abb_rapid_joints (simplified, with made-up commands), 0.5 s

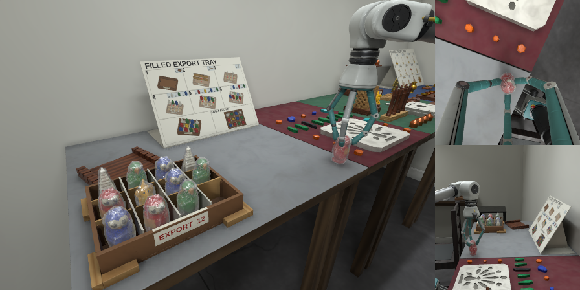R joints 116 82 -90 127 100 -100 -122, 476 -404 69, 0 0 -100, -98 22 0, 33, tips 0 -22 198, 21 13 199, -19 11 199. Torso joints 208. Base. Camera 211 219 320, 74 -53 -41, -58 -81 -1
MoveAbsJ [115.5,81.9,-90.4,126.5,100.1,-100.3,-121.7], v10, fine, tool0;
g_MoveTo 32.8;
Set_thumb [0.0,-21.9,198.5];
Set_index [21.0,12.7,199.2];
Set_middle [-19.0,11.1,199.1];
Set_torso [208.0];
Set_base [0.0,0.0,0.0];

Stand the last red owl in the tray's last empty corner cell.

MoveAbsJ [122.2,72.2,-86.2,126.1,109.8,-105.4,-99.6], v200, fine, tool0;
g_MoveTo 18.3;
Set_thumb [0.0,-12.5,195.7];
Set_index [6.9,4.6,194.6];
Set_middle [-4.7,3.4,194.5];
Set_torso [209.1];
Set_base [0.0,-0.1,0.0];
